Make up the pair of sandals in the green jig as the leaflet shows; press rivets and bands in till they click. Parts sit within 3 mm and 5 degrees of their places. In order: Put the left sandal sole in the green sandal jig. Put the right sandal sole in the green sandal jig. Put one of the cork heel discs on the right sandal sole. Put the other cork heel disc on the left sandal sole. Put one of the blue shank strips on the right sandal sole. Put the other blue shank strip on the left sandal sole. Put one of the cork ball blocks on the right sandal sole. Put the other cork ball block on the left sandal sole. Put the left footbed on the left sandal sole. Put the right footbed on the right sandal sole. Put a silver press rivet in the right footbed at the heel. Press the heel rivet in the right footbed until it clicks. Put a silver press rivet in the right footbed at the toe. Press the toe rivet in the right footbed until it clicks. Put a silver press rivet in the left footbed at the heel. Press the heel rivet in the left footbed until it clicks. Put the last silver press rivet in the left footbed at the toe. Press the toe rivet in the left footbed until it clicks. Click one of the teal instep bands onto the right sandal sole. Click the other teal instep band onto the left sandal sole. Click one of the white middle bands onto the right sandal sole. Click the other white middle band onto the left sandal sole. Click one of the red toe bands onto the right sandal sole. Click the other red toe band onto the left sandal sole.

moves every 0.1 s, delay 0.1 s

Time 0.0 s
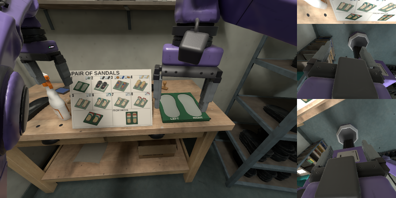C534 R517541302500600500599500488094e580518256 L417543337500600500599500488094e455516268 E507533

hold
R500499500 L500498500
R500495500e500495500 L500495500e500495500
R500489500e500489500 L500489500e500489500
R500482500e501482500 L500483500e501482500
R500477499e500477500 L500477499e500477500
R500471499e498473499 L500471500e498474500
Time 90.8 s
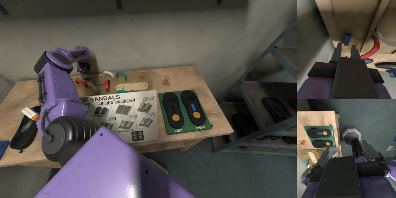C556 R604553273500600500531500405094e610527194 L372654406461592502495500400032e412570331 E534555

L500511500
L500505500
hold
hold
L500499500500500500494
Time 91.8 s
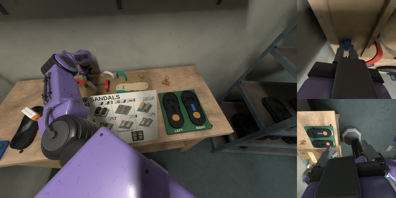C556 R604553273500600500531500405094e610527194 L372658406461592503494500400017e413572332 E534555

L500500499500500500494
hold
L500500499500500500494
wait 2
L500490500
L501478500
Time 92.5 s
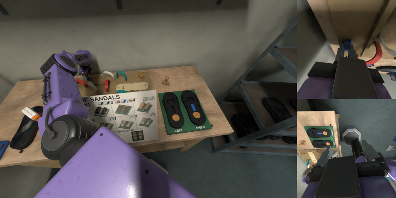C556 R604553273500600500531500405094e610527194 L372658406461592503494500400016e413571332 E534555

L505461499500499500500
L511450496500497499500e481471484
L526449491501492498500e479470481
L540457485501488497500
L554473481501484496500
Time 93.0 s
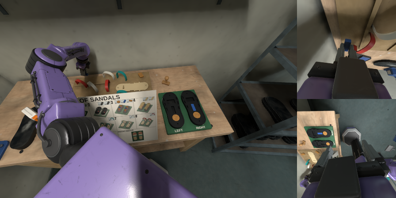C556 R604553273500600500531500405094e610527194 L377642405462593502499502400016e406560325 E534555

L562486479501482496500
L566497478501481495500
L567502477501480495500e511479501
L567504476501480495500e513482503
L568504476501480496500e517483505
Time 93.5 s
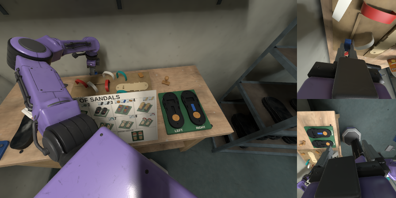C556 R604553273500600500531500405094e610527194 L402637397468595496524504403016e408550324 E534555

L568503476501480496500e520483507
L569504477500479496500e524483508
L569504477500479496500e527485510
L569504477499479496500e530486510
L569504477499480497500e531488510
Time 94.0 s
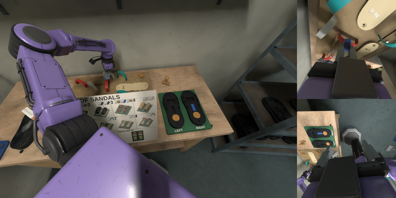C556 R604553273500600500531500405094e610527194 L427638389474596490549504413016e415545326 E534555

L568504476499480497500
L568504476499480498500
L569505476499479498500
L569504477498479498500e537495509
L569505476498479498500e537498508
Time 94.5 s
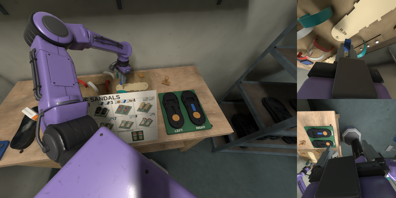C556 R604553273500600500531500405094e610527194 L458640379482597482574501432016e433539331 E534555

L568504475498480498500
L567504473497480498500
L567504471497480499500
L566504469497479499500
L565504466497479500500e536500500
